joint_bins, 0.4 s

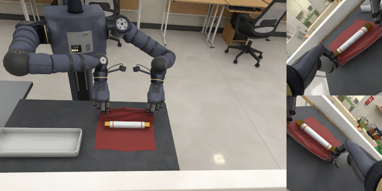R joints 97 9 -102 112 -125 97 -63, 472 33 53, 9 -2 -100, 97 -22 9, 0, tips 16 40 123, 24 51 126, 5 50 123, -10 43 56, -22 42 51. L joints 40 53 -32 116 57 -74 16, 539 230 52, 8 -4 -100, -89 45 -9, 0, tips 17 -39 123, 24 -52 126, 7 -49 125, -10 -43 56, -22 -42 51. Torso joints 616. Base. Camera 1142 -124 739, -68 35 -65, 38 92 9

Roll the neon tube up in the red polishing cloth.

129 131 128 126 128 125 124 0 128 128 128 128 128 128 128 128 128 128 128 128 128 128 128 133 123 126 123 127 125 127 0 128 128 128 128 128 128 128 128 128 128 128 128 128 128 128 128 128 128 128
